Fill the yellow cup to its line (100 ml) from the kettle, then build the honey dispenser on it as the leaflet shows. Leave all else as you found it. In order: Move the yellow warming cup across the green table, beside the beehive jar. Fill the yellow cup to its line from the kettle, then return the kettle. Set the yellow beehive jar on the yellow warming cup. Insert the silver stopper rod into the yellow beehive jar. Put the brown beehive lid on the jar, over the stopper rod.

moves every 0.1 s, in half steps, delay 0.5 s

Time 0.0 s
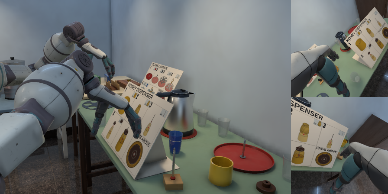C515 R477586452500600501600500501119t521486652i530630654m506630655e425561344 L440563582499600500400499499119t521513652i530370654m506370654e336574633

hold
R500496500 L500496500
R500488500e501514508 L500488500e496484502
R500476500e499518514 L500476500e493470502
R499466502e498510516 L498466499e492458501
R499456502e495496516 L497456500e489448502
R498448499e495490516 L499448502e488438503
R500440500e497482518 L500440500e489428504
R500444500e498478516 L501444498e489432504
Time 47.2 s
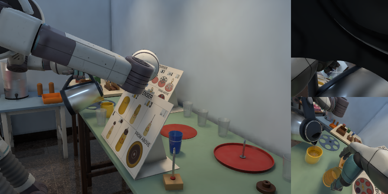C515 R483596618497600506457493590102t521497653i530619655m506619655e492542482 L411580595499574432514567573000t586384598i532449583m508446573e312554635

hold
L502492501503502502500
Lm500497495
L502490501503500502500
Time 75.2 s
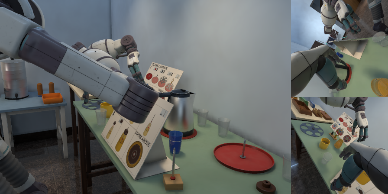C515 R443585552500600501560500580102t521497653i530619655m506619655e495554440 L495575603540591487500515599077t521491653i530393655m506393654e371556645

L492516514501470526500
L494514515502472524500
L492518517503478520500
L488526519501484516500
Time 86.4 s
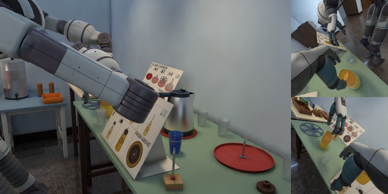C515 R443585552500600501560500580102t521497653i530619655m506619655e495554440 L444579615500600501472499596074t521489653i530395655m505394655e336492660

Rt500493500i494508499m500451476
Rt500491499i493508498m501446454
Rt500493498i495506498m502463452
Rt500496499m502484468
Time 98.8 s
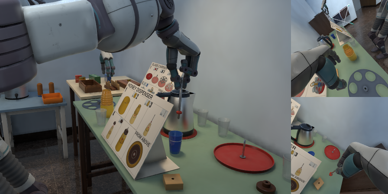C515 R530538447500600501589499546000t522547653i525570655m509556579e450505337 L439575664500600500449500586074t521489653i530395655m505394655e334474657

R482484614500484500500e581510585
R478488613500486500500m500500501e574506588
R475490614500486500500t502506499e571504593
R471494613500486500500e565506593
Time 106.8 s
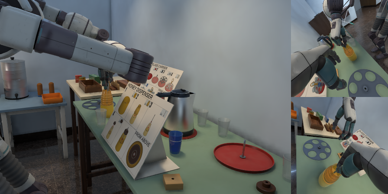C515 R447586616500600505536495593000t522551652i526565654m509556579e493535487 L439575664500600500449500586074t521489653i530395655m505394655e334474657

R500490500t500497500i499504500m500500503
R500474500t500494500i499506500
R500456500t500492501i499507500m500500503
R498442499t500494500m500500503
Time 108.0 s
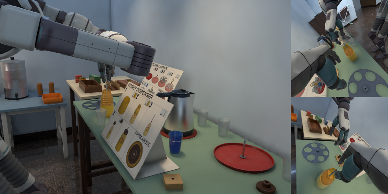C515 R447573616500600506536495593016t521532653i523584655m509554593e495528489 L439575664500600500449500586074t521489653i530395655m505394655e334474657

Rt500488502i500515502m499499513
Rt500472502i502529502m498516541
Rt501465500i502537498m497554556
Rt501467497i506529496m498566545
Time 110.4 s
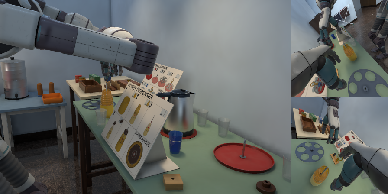C515 R458567611500600505543495590101t522499653i530618655m506622655e499525482 L439575664500600500449500586074t521489653i530395655m505394655e334474657

R599474444498518499500t500509500i500489500m500489500e515482436
R597476440498518499500t500507500i500495500m500489500e512484437
R595480436500520500500t500501500i500496500m500495500e511486436
R593486432499522502500t500502500m500496500e509488434
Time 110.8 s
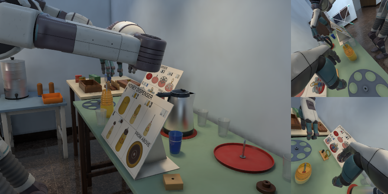C515 R480561602500600505555496584074t521512653i530605655m506609655e504520469 L439575664500600500449500586074t521489653i530395655m505394655e334474657

R591486428499530502500i500496499m500499499e507488440
R588486426498536499500t499500500i500499500m500499500e504488448
R585492423498538499500t500501500m500499500e503492450
R581494421497538500500e501492448
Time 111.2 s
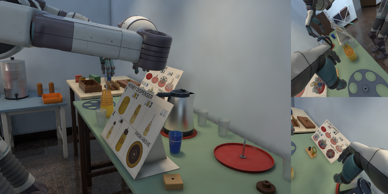C515 R500555590501600505565496576050t521524653i530592655m506595655e507516456 L439575664500600500449500586074t521489653i530395655m505394655e334474657

R581498415497538500500e501494446
R580498413498536499500e497494443
R579500411500534500500e496496445
R577500410499534502500e495496446
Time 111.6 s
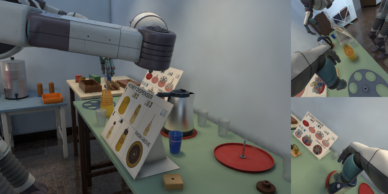C515 R519552575501600505579497561045t521525653i530589654m506591654e508514443 L439575664500600500449500586074t521489653i530395655m505394655e334474657

R575502409497534500500e496496452
R576500412497534500500e493494455
R577500413497534500500e494494458
R577500413497534500500e494494461
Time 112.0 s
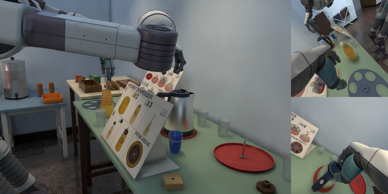C515 R536551558501600504592497538045t521525653i530590655m506591654e508513432 L439575664500600500449500586074t521489653i530395655m505394655e334474657

R577504410497534500500e495496464
R577502410498534499500e492496467
R574508408498536499500e491498468
R567518407498538499500e493502472
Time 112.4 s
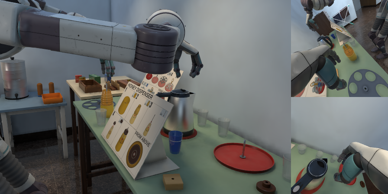C515 R551551539501600503599499515045t521525653i530590655m506591654e507513421 L439575664500600500449500586074t521489653i530395655m505394655e334474657

R562526407499538502500e493506472
R559530407499534502500e492510474
R556534405498528499500e488510466
R549542404498520499500e484514461
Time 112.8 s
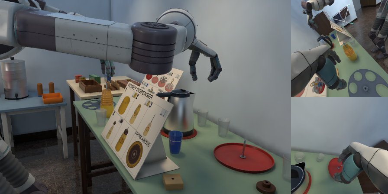C515 R567552520501600502600500491045t521525653i530590655m506591654e506512413 L439575664500600500449500586074t521489653i530395655m505394655e334474657

R543550405498516499500e482518457
R539554407498514499500e482518457
R534562408498514499500e481520458
R530564410500516500500e480522460
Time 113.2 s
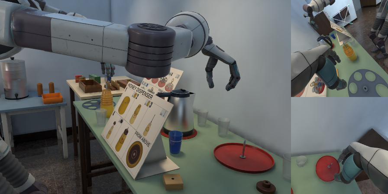C515 R580556501500600502594501465045t521525653i530590655m506591654e504513407 L439575664500600500449500586074t521489653i530395655m505394655e334474657

R527566410500516500500e480522463
R523570410500516500500e481524466
R521570411498516499500e480524470
R523568412498516499500e482522474
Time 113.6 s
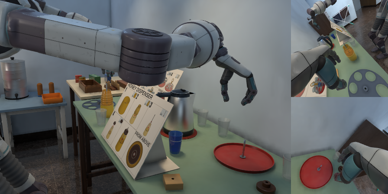C515 R590566481500600501588500453045t521525653i530590655m506591654e501516399 L439575664500600500449500586074t521489653i530395655m505394655e334474657

R522572414500516500500e483522480
R521572418500518500500e485524484
R518562429498516499500e489520492
R513562442498512499500e492522494
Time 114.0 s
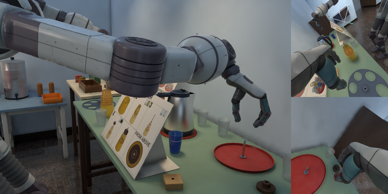C515 R595580462500600500583501444045t521525653i530590655m506591654e497521391 L439575664500600500449500586074t521489653i530395655m505394655e334474657

R511558456e492520497
R508562466500502500500e493522500
R506554479e495520504
R503544490e496518505
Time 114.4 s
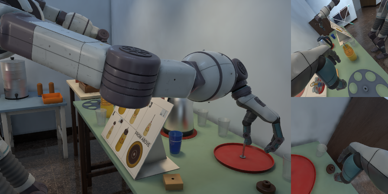C515 R600594444500600500575501434045t521525653i530590655m506591654e493525387 L439575664500600500449500586074t521489653i530395655m505394655e334474657

R500526497e498510503
hold
hold
hold
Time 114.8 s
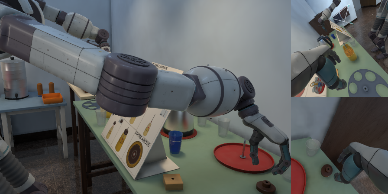C515 R602606434499600500572501430045t521525653i530590655m506591654e492529387 L439575664500600500449500586074t521489653i530395655m505394655e334474657

R509498512t500502500i500497500m500499500
R519498522i500498500m500499500
R528504533t500506499i500495499m500498500
R529514532t500502500i500499500m500498500
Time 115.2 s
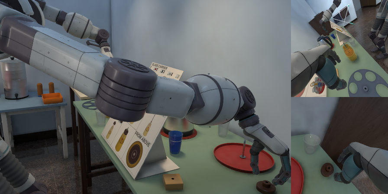C515 R602613433499600500572500430045t521525653i530590655m506591654e491532387 L439575664500600500449500586074t521489653i530395655m505394655e334474657

R518528523t500504500i500497500m500499500
R507540508t500499500i500501500m500499500
R498542499t500499500
R500532500
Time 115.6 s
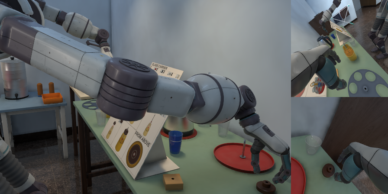C515 R604612435499600500572501430042t521527653i530588655m506590654e492532390 L439575664500600500449500586074t521489653i530395655m505394655e334474657

R500518500
hold
hold
hold
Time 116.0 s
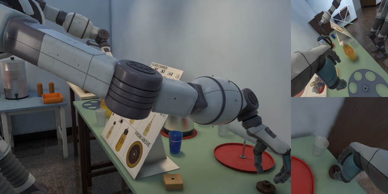C515 R608618439499600500572501430036t522530653i530586655m506588654e495535398 L439575664500600500449500586074t521489653i530395655m505394655e334474657

hold
R500504500
R500508500
R500512500
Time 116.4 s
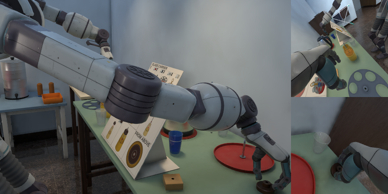C515 R608622439499600500572500430038t521529653i530587654m506588654e494537399 L439575664500600500449500586074t521489653i530395655m505394655e334474657

R500510500
R500510500e503498502
R500500500
Rm500500501
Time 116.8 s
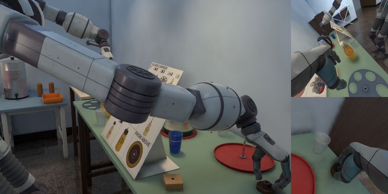C515 R608622439500600500572500430038t521529653i530587654m506588654e494537399 L439575664500600500449500586074t521489653i530395655m505394655e334474657

hold
hold
hold
hold
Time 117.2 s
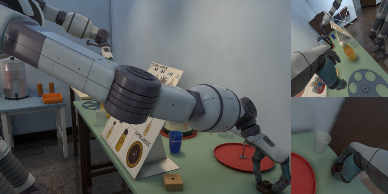C515 R608624439500600500572500430038t521529653i530587654m506588654e494538400 L439575664500600500449500586074t521489653i530395655m505394655e334474657

R500498500
R500496500t500501500i500499500m500498500
Rt500505500i500496500m500495500
Rm500495500
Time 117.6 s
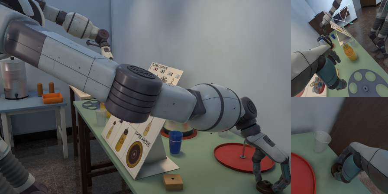C515 R608624439500600500572500430038t521529653i530587654m506587654e495537399 L439575664500600500449500586074t521489653i530395655m505394655e334474657

Rt500504500i500496500m500495500
Rt500504500i500496500m500495500
Ri500496500m500495500
Rt500504500i500496500m500495500
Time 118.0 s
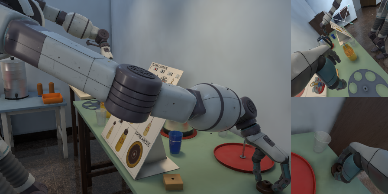C515 R608623439499600500572500430038t521529653i530587654m506587655e495537399 L439575664500600500449500586074t521489653i530395655m505394655e334474657

Rt500504500i500496500m500495500
Rt500501500i500496500m500498500
Rt500499500i500495500m500500499
Ri500495500m500500499
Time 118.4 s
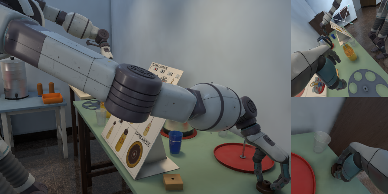C515 R608623439499600500572500430027t522534653i530582654m506581655e495537399 L439575664500600500449500586074t521489653i530395655m505394655e334474657

Ri500495500
Rt500502500i500499500
Rt500506499i500499499m500499500
Rt500508499i500499499m500498500
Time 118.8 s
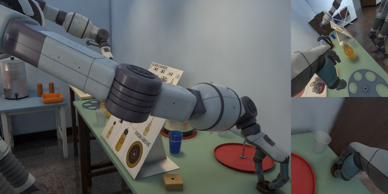C515 R608623439499600500572500430020t522537653i530577654m506577655e495537399 L439575664500600500449500586074t521489653i530395655m505394655e334474657

Rt500507498i500497499m500498499
Rt500507498i500496499m500497499
Rt501507498i500495499
hold
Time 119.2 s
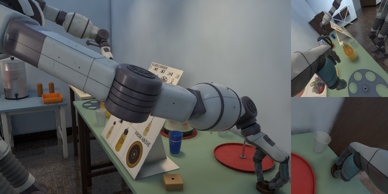C515 R608623439499600500572500430020t522535654i530573655m506577654e495537399 L439575664500600500449500586074t521489653i530395655m505394655e334474657

R500498500t501508498m500496498
R500482500
R500460500
R496436505
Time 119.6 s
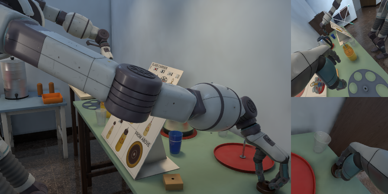C515 R608623439499600500572500430017t522538653i530573654m506577654e495537399 L439575664500600500449500586074t521489653i530395655m505394655e334474657

R490424510
R483422520500492500500t500508498i499495498m501496499
R474426531500484500500t500509498i499494498m501495499
R461426549500478500500t500511498
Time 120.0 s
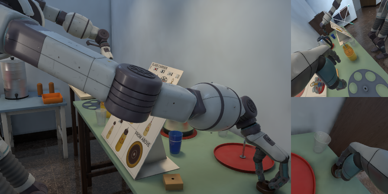C515 R608622439499600500572500430016t522538653i530573655m505577654e495537399 L439575664500600500449500586074t521489653i530395655m505394655e334474657

R452422561500474503500t500511497
R445420567500472503500e496464472
R445420567500472503500
R445420567500472503500
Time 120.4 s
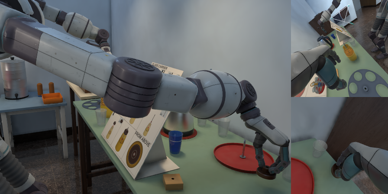C515 R606607442500600500573500432016t522539653i530572654m505577654e494532394 L439575664500600500449500586074t521489653i530395655m505394655e334474657

R444422568500472503500
R444420568502472501500
R444420568502472501500e505468496
R443426570500472503500e509468502
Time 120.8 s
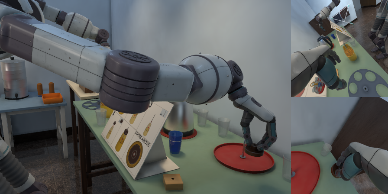C515 R597592453500600500584500445015t522539653i530572654m506577655e493526387 L439575664500600500449500586074t521489653i530395655m505394655e334474657

R441428573500472503500e511472508
R437438578499472502500e512480514
R435442581499472502500m501494497e513480520
R432450584500472503500e515484524
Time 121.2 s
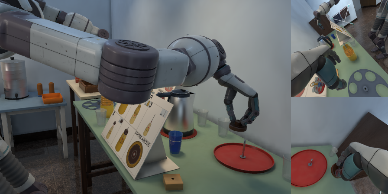C515 R586575467501600500593499463015t522539653i530572654m506577655e493521384 L439575664500600500449500586074t521489653i530395655m505394655e334474657

R429456585500470503500e515486526
R427466585500470503500e516492532
R427470588502470501500e517492535
R426480589502472501500e519496542
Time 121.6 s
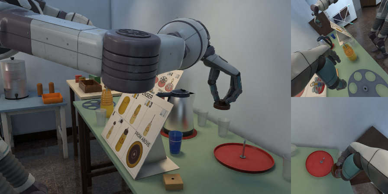C515 R573561482501600499598499482015t522539653i530572654m506577655e494515385 L439575664500600500449500586074t521489653i530395655m505394655e334474657

R424486588500474500500e520498547
R423488590499474502500e521500553
R423488590500472503500e519500554
R424490588500472503500e519500559
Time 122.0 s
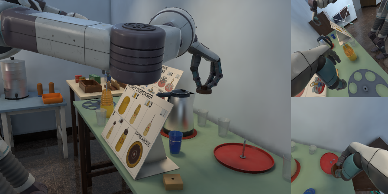C515 R559552499500600499600500503015t522539653i530572654m506577654e498512390 L439575664500600500449500586074t521489653i530395655m505394655e334474657

R424488588502474501500e519498562
R423488590500474500500e518498566
R424490588500472500500e516498569
R424490588500472500500e513498572
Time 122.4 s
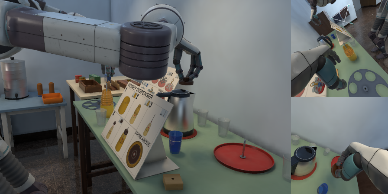C515 R544548518501600499598500522015t522539653i530572654m506577654e502512400 L439575664500600500449500586074t521489653i530395655m505394655e334474657

R423492587502472501500e511500573
R420494587502472501500e509500574
R420496587502470501500e507500575
R418502586502470501500e504504578
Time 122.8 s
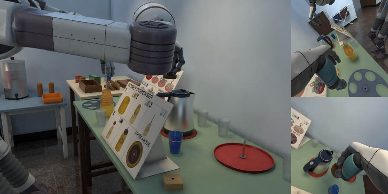C515 R528546536500600499592500540015t522539653i530572654m506577654e506511413 L439575664500600500449500586074t521489653i530395655m505394655e334474657

R419504585502474501500e502504581
R418508583500478500500e498506586
R419510582500482500500e494506588
R417516581502482501500e490508587
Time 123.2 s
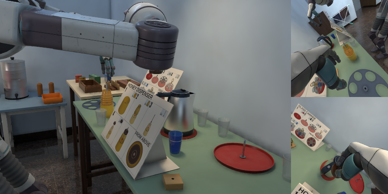C515 R512544555501600499582500558015t522539653i530572654m506577654e508511428 L439575664500600500449500586074t521489653i530395655m505394655e334474657

R416520579502482501500
R414522578500482500500
R414524575500484500500
R414526575502482501500e476514582
